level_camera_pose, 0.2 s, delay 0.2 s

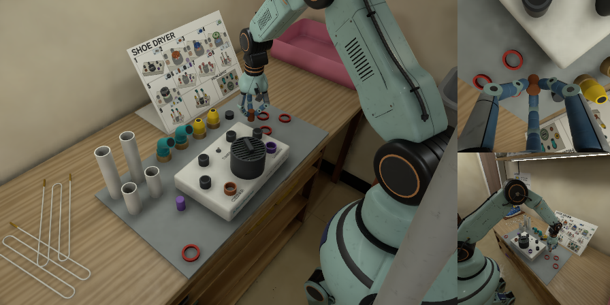R 81 679 893, 0 100 0, -93 0 37, 19, tips 0 -18 146, 15 8 146, -15 8 146. Base. Camera 756, 0 70 71, 100 -1 0
R520670473500600500407500537019t500500500i500500500m500500500 B500500500

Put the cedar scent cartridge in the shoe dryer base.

R516654455500600500403500524004t500510495i486493493m514492493
